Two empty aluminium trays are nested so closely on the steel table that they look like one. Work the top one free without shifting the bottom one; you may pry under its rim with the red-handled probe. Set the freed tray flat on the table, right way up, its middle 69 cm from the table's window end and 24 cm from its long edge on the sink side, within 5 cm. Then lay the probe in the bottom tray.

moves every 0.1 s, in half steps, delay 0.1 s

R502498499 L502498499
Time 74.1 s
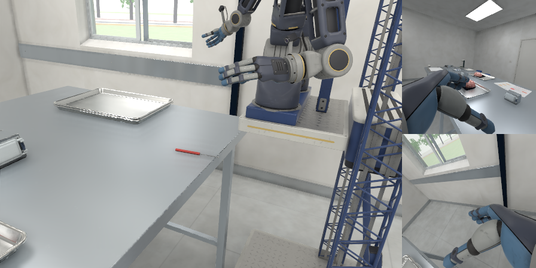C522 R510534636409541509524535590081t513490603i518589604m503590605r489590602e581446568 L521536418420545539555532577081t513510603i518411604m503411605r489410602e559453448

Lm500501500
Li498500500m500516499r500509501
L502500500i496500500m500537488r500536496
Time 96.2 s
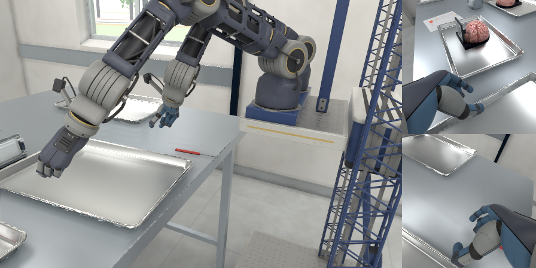C522 R469589472444582490533533589034t513508595i513572597m505536562r492534556e522498510 L426580388458577549535463586016t513481605i513440605m505463562r491466556e497496445

R594520493522494474500t501511499i501490499
R585526495522496476500t500505499i500495500e501528478
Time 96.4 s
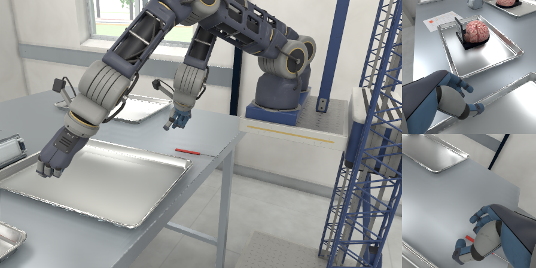C522 R480591472454588496533522592025t514513591i513566592m505536562r492534556e523498508 L426580388458577549535463586016t513481605i513440605m505463562r491466556e497496445

R567532495517496479500i501495500e494538482
R548536497514496485500t500499500i501496500e496538481
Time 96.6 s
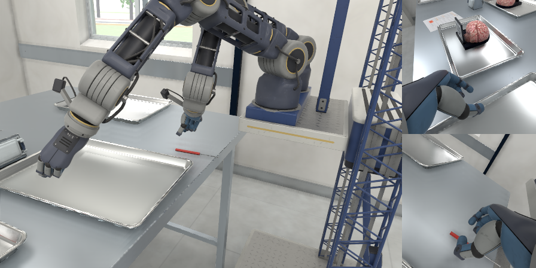C522 R491595471464593504533509594017t514519591i514560592m505536562r492534556e524501505 L426580388458577549535463586016t513481605i513440605m505463562r491466556e497496445

R529536499511498490500t500499500
R512534501506498493500t500503500i500498500
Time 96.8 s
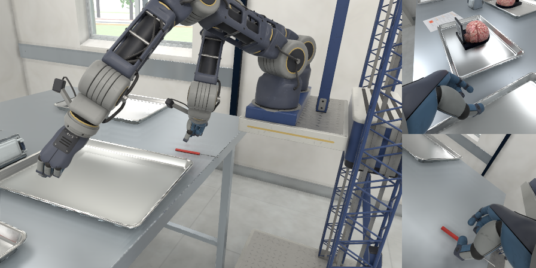C522 R496599471469595508532502595016t514518591i515558592m505536562r492534556e523505503 L426580388458577549535463586016t513481605i513440605m505463562r491466556e497496445

R504520501
R502506500500500500500t500505499i500495498m500501499r500500499
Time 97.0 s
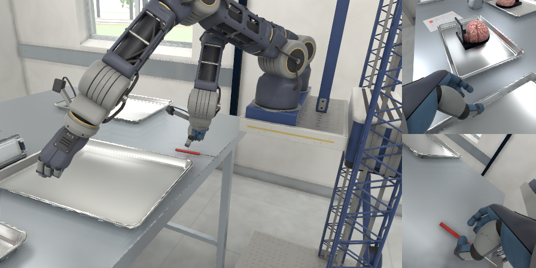C522 R496603471471595510531500595014t514519591i515557592m505536562r492534556e523509501 L426580388458577549535463586016t513481605i513440605m505463562r491466556e497496445

R502498500t501502500i499500500m500501500
Rt501504499i501496499m500500499
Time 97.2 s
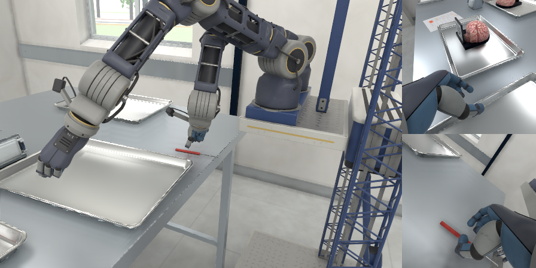C522 R496603471471595510531500595012t514521590i514555591m505536562r492534556e523510501 L426580388458577549535463586016t513481605i513440605m505463562r491466556e497496445

R504500501t500500501i499502501m500500501
R504510501i500502500
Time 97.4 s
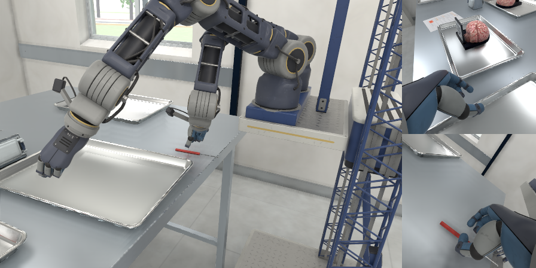C522 R496603471471595510531500595010t514523590i515555591m505537562r492534555e523510501 L426580388458577549535463586016t513481605i513440605m505463562r491466556e497496445

R501522502r500500501
R501526502t500499500i500501500
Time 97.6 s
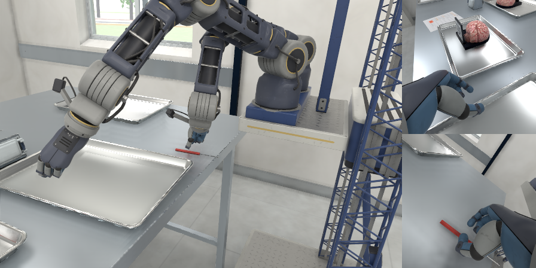C522 R496605471471595510531500595011t514523591i514556591m505537562r492534555e523511501 L426580388458577549535463586016t513481605i513440605m505463562r491466556e497496445

R504526501
R504520501
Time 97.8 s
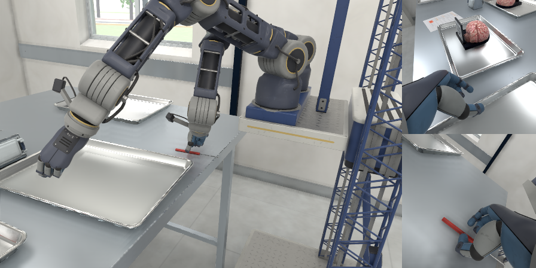C522 R496608471471595510531500595011t514522591i515556591m505537563r492534556e522513500 L426580388458577549535463586016t513481605i513440605m505463562r491466556e497496445

R504514501
R502506500
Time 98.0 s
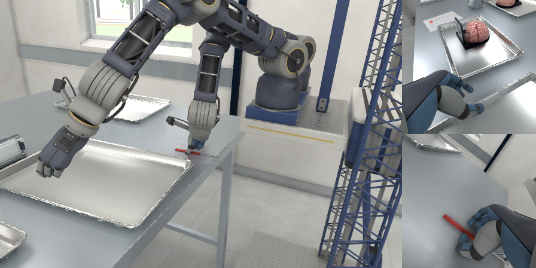C522 R496610471471595510531500595012t514522591i515556591m505537563r492534556e522515500 L426580388458577549535463586016t513481605i513440605m505463562r491466556e497496445

hold
hold
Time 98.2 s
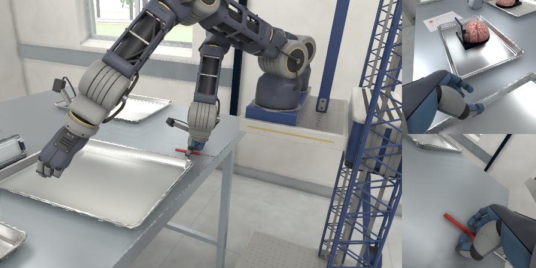C522 R496611471471595510531500595012t514522591i515556591m505537563r492534556e522516500 L426580388458577549535463586016t513481605i513440605m505463562r491466556e497496445

hold
hold
R503498503
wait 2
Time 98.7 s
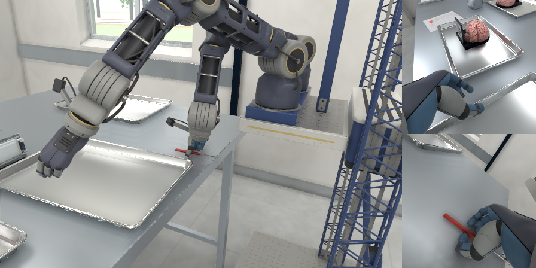C522 R497611471471595510531500595012t514522591i515556591m505537563r492534556e522515500 L426580388458577549535463586016t513481605i513440605m505463562r491466556e497496445

hold
Rt500505500i500495500
hold
Ri500495500
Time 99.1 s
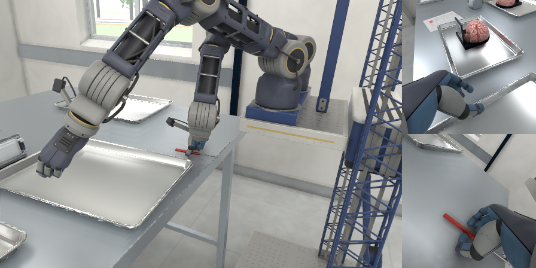C522 R497611471471595510531500595010t514523591i514555591m505537563r492534556e522515500 L426580388458577549535463586016t513481605i513440605m505463562r491466556e497496445

Ri500495500
Rt500501500i500495500
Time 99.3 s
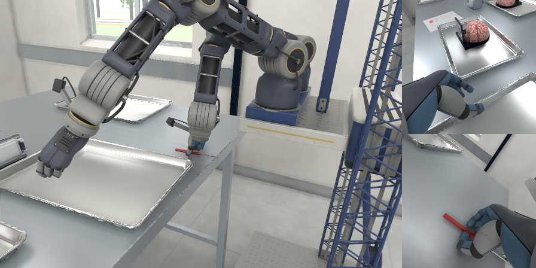C522 R497611471471595510531500595005t514527591i515552592m505537563r492534556e522515500 L426580388458577549535463586016t513481605i513440605m505463562r491466556e497496445

Rt500497500i501495500
Rt500496500i501495500
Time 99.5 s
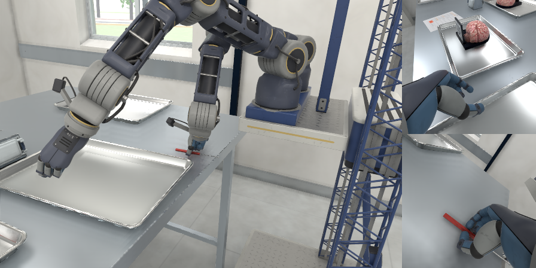C522 R497611471471595510531500595003t514527591i515549592m505537563r492534556e522515500 L426580388458577549535463586016t513481605i513440605m505463562r491466556e497496445

Ri501495500
Rt500502499i500499499r500500499
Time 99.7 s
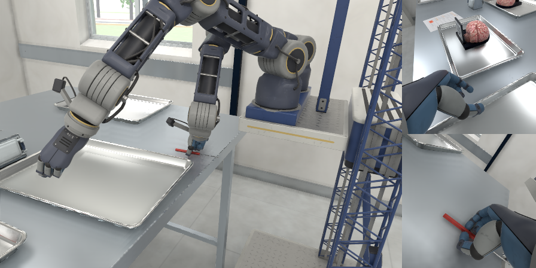C522 R497611471471595510531500595003t514525591i516546592m505537563r492534556e522515500 L426580388458577549535463586016t513481605i513440605m505463562r491466556e497496445

Rt501506498i500498498m500500498r500500498
Rt500505500i500498500m499500500r500500499
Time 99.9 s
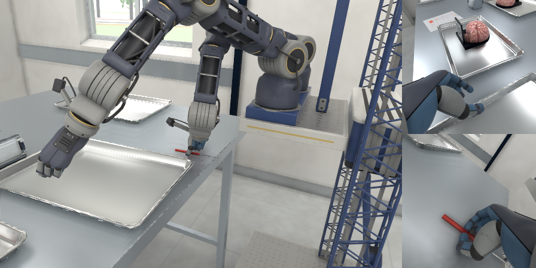C522 R497611471471595510531500595003t514524591i516544592m505537563r492534556e522515500 L426580388458577549535463586016t513481605i513440605m505463562r491466556e497496445

R502500500t501500500i500499500
Rt500502499i500497498m500500499
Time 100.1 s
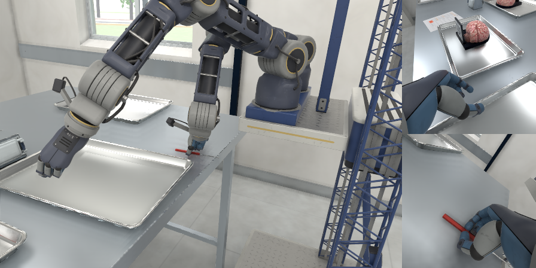C522 R497611471471595510531500595001t515527590i516544591m505537562r492534555e522515500 L426580388458577549535463586016t513481605i513440605m505463562r491466556e497496445

R502502500i501496497m501500497r500500498
Rt500504499i501496498
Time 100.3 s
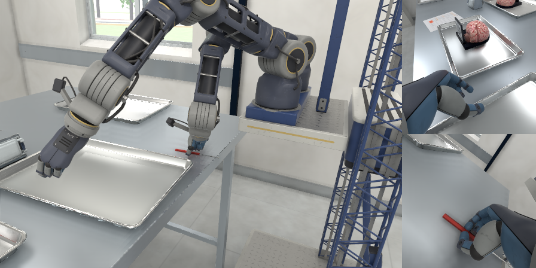C522 R496611471471595510531500595001t515527590i516544591m505537562r492534555e522515500 L426580388458577549535463586016t513481605i513440605m505463562r491466556e497496445

Rm500500497r500500498
Rm500500497r500500498
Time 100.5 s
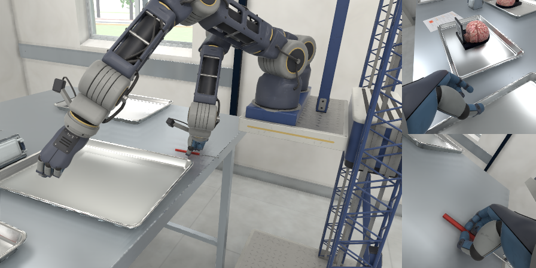C522 R496612471471595510531500595001t515527590i516544591m505537560r492534554e522516500 L426580388458577549535463586016t513481605i513440605m505463562r491466556e497496445

Rr500500498
Rm500500497r500500498
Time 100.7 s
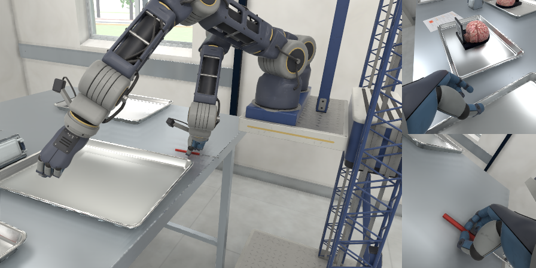C522 R496612471471595510531500595000t515527590i516544591m505537558r492534552e522516500 L426580388458577549535463586016t513481605i513440605m505463562r491466556e497496445

hold
Rr500501498
R502492500
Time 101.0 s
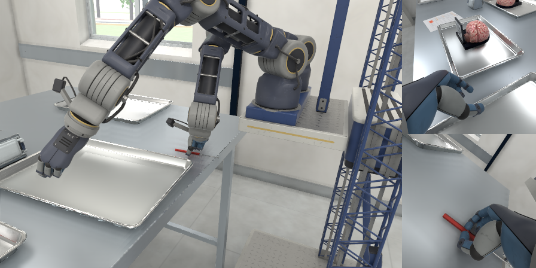C522 R496612471471595510531500595000t515527590i516544591m506537555r492534550e522516500 L426580388458577549535463586016t513481605i513440605m505463562r491466556e497496445

R501482502
R501466504
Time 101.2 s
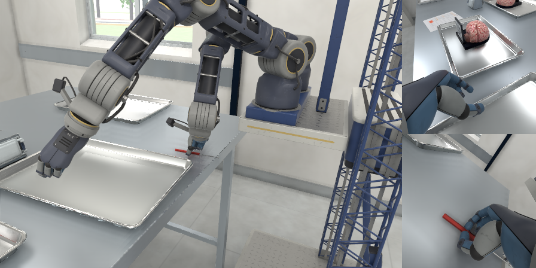C522 R496611471471595510531500595000t515527590i516544592m506537555r492535549e522515500 L426580388459577549535463586016t513481605i513440605m505463562r491466556e497496445

R499452506
R492442517500498500500
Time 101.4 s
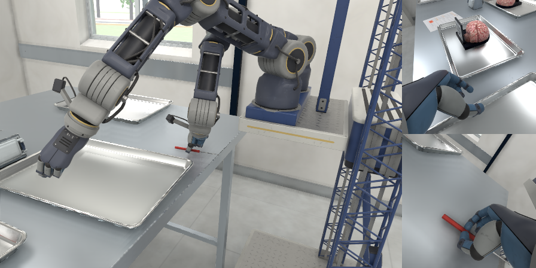C522 R496608472471595509531500595001t515527590i516544592m506537555r492535549e522513501 L426580388459577549535463586016t513481605i513440605m505463562r491466556e497496445

R480438532500494500500
R465448551500492500500
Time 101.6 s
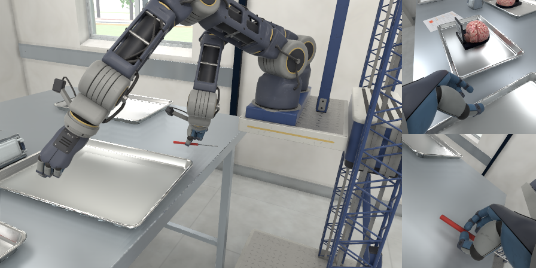C522 R495602473471595509531500595001t515527591i516544592m506537555r492535549e522508503 L426580388458577549535463586016t513481605i513440605m505463562r491466556e497496445

R453468569500492500500
R444486579502492500500
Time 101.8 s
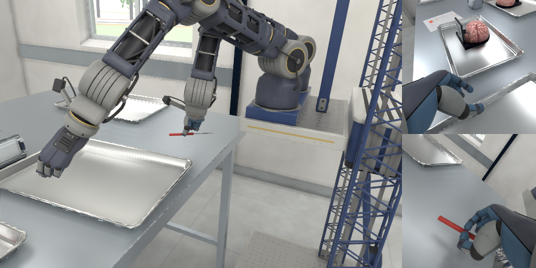C522 R491596478470595508528500596001t515527591i516544592m506537555r492535549e522502508 L426580388458577549535463586016t513481605i513440605m505463562r491466556e497496445

R441494583500490500500
R441496585500490500500
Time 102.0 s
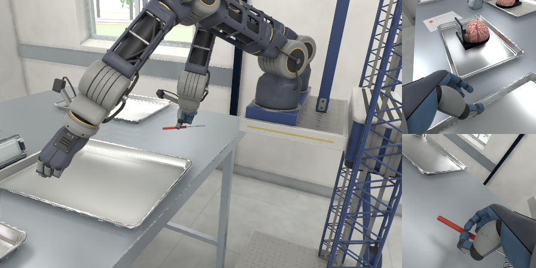C522 R487594485470595508525500597001t515527591i516544592m506537555r492535549e520499514 L426580388459577549535463586016t513481605i513440605m505463562r491466556e497496445

R441498585500490500500
R441498583500490500500
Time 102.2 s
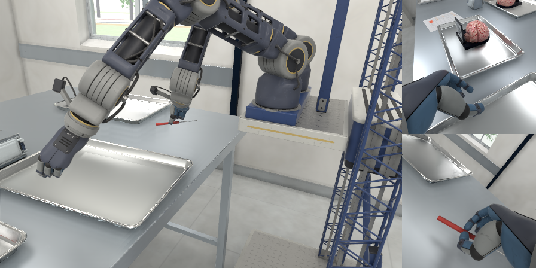C522 R478594496470595506521500598001t515527591i516544592m506537555r492535549e518497521 L426580388458577549535463586016t513481605i513440605m505463562r491466556e497496445

R441498583500492502500
R441498583500492502500
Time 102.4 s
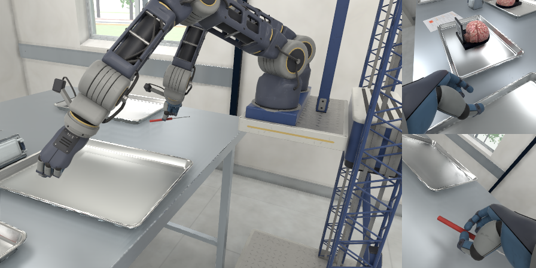C522 R471594506470595505517500599001t515527591i516544592m506537555r492535549e517496527 L426580388458577549535463586016t513481605i513440605m505463562r491466556e497496445

R441498583500490500500
R441498583500490500500
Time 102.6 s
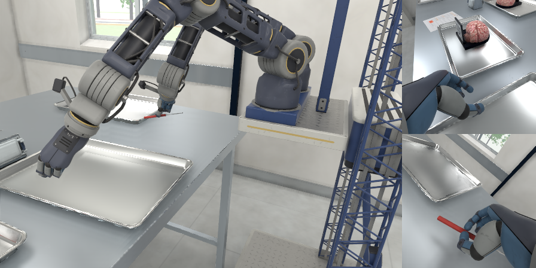C522 R464594515469595504514500599001t515527591i516544592m506537555r492535549e515496533 L426580388458577549535463586016t513481605i513440605m505463562r491466556e497496445

R443498583500490500500
R443498583500490500500
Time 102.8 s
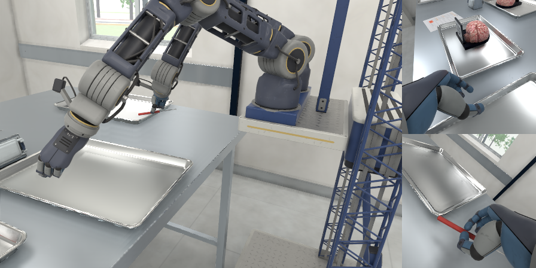C522 R458594524470595503510500599001t515527591i516544592m506537555r492535549e514496538 L426580388458577549535463586016t513481605i513440605m505463562r491466556e497496445

R441498583500492502500
R441498583500492502500
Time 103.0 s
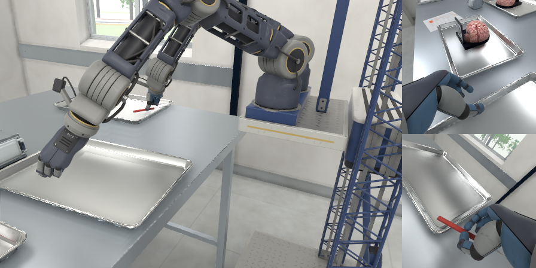C522 R451594534470595502506500600001t515527591i516544592m506537555r492535549e514496544 L426580388458577549535463586016t513481605i513440605m505463562r491466556e497496445

R441496583502490500500
R441496583502490500500
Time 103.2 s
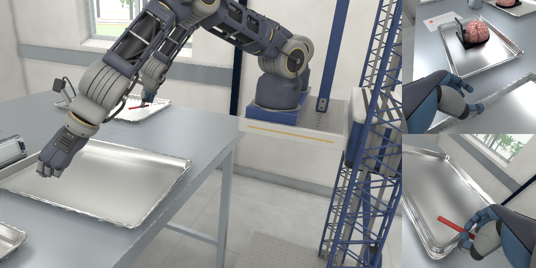C522 R446594540469595501504500600001t515527591i516544592m506537555r492535549e513498549 L426580388458577549535463586016t513481605i513440605m505463562r491466556e497496445

R441498583500490502500
R444498581500492502500
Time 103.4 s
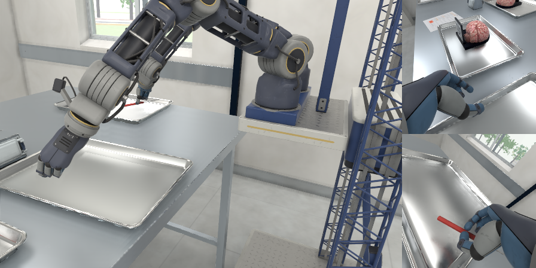C522 R439594550470595501500499600001t515527591i516544592m506537555r492535549e512500553 L426580388458577549535463586016t513481605i513440605m505463562r491466556e497496445

R447500578500492500500
R450508571500492502500
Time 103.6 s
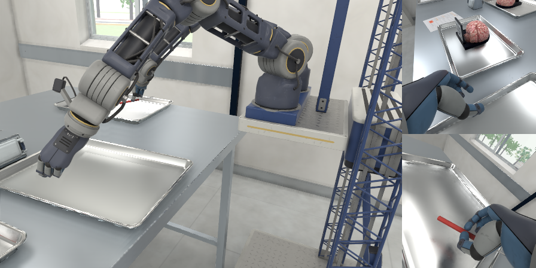C522 R431594561470595499496500600001t515527591i516544592m506537555r492535549e511504558 L426580388458577549535463586016t513481605i513440605m505463562r491466556e497496445

R457522560500492502500
R469534544500492500500
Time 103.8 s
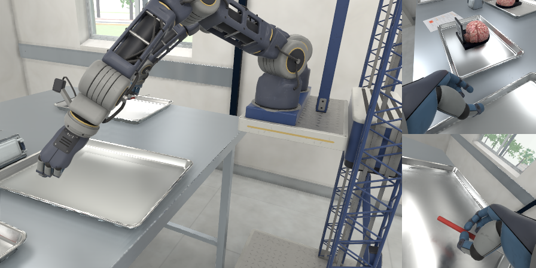C522 R425595569470595498493500600001t515527591i516544592m506537555r492535549e510508562 L426580388458577549535463586016t513481605i513440605m505463562r491466556e497496445

R481542530500494500500
R490544518
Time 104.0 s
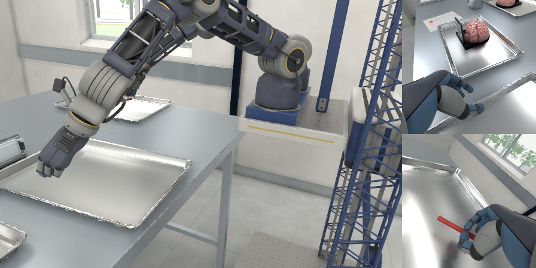C522 R421599574470595497490500599001t515527591i516544592m506537555r492535549e509514564 L426580388458577549535463586016t513481605i513440605m505463562r491466556e497496445

R496540509
R497532505
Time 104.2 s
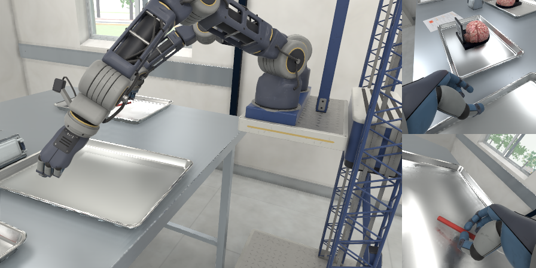C522 R419605577470595497489500599001t515527591i516544592m506537555r492535549e508519564 L426580388458577549535463586016t513481605i513440605m505463562r491466556e497496445

R499524504
R501514502
